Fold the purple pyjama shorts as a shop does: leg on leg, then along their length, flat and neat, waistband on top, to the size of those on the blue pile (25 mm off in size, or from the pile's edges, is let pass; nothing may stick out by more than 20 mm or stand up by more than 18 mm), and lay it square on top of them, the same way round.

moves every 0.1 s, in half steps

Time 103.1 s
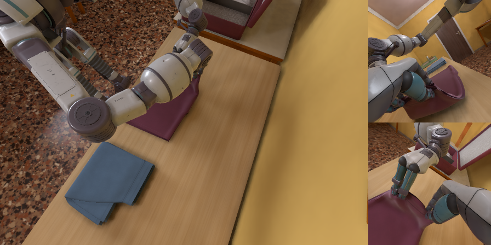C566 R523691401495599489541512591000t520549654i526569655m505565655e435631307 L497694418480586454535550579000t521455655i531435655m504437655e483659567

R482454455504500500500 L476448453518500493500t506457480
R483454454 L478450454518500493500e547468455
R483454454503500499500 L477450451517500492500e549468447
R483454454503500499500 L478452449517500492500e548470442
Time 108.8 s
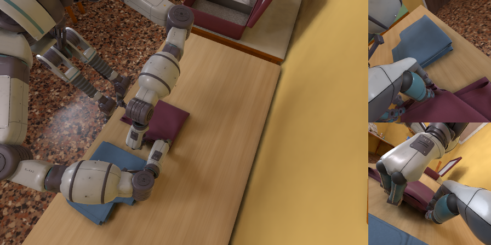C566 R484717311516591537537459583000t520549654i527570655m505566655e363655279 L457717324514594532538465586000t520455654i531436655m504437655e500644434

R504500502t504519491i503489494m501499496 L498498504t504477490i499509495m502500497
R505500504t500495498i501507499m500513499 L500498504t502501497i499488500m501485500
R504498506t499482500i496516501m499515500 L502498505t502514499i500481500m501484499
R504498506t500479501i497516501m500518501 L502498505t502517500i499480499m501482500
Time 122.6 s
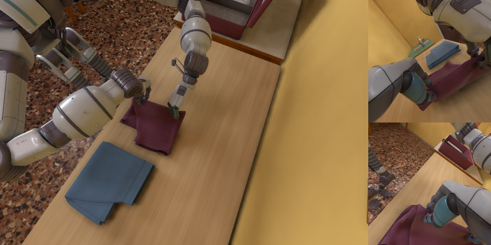C566 R456698367493598484540517590004t521538654i530562655m509564655e369642277 L496698349491598481540521589004t522462654i530436655m503439654e512656494

R498496499500500500500
R497500501
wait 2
L504498500
hold
R498496499 L503496499
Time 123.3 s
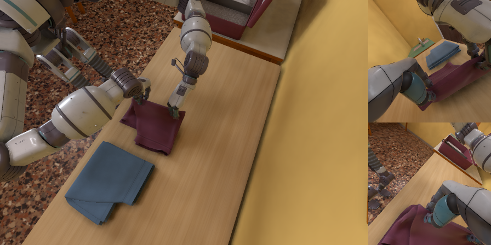C566 R456698367493599484541517590004t521538654i530562655m509564655e369641277 L496697349491598481540521589004t522462654i530436655m503439654e512656494

R499488493497500501500 L498490495503500499500
R497478488 L494480489503500497500
R493468482e483476493 L491468481
R489458476502500501500 L489458476503500499500
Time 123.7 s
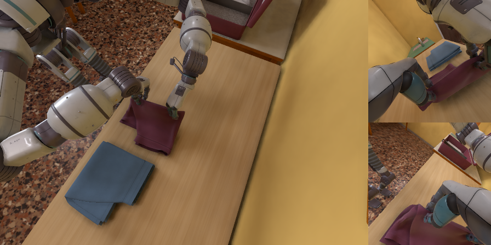C566 R456693364493598483541518590004t521538654i530562655m509564655e367639276 L495693347492598483540519590004t522462654i530436655m503439654e513653491

R486448470503500499500 L486448470503500499500
R485442468503500499500 L485440468503500497500
R485438468503500499500 L485438468e506456459
R486438470 L486436470503500499500e506452461
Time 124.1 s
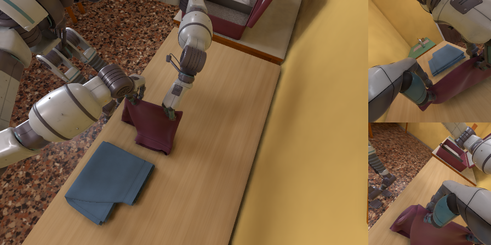C566 R453681358494599485541516590004t521538654i530562655m509564656e360634275 L492681340493599485541516590004t522462654i530436655m503439654e514646483

R488436471504500500500 L488436471503498499500
R488436471504500500500 L489434469505498498500
R489432469505500498500 L489434469505500498500
R491432470 L491430470503500497500
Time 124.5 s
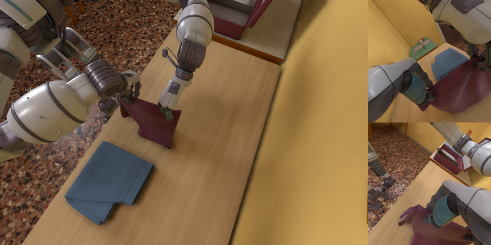C566 R450668352495599489541512590004t521538654i530562655m509564656e353629275 L490668335494599488540513591004t522462654i530436655m503439654e515637475

R495434476504500500500 L495434476503500497500e500450465
R500436485504498500500 L500434485503500497500e500448474
R502438490503496499500e503478499 L505434493503498497500
R506438492503494499500 L510438502503494499500
